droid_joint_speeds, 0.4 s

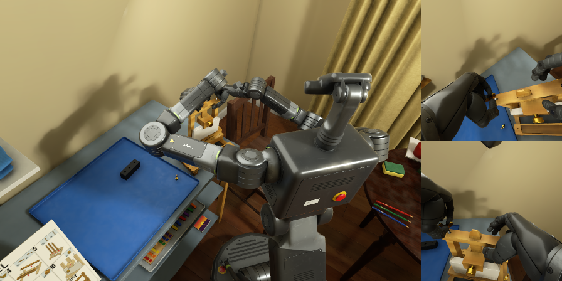R joints 59 0 -53 90 33 -64 60, 508 193 296, 1 61 -80, 94 26 21, 37, tips 15 21 124, 24 73 125, 7 73 125, -10 40 66, -22 39 60. L joints 79 53 -62 116 52 -116 89, 459 296 312, -1 1 -100, -73 -69 0, 2, tips 18 -34 106, 19 -57 108, 6 -44 68, -10 -42 60, -21 -41 54. Torso joints 357. Base. Camera -489 542 1137, 66 -24 -72, -27 -96 7

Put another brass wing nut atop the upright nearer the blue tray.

[0.00, 0.00, 0.00, 0.00, 0.00, 0.00, 0.00, 0.70, 0.000, 0.013, 0.000, 0.000, -0.013, 0.000, 0.000, -0.010, 0.000, 0.000, 0.000, 0.000, 0.000, 0.000, 0.000, 0.00, 0.00, 0.00, 0.00, 0.00, 0.00, 0.00, 1.00, 0.000, 0.000, 0.000, 0.000, 0.000, 0.000, 0.000, 0.000, 0.000, 0.000, 0.000, 0.000, 0.000, 0.000, 0.000, 0.000, 0.000, 0.000, 0.000]
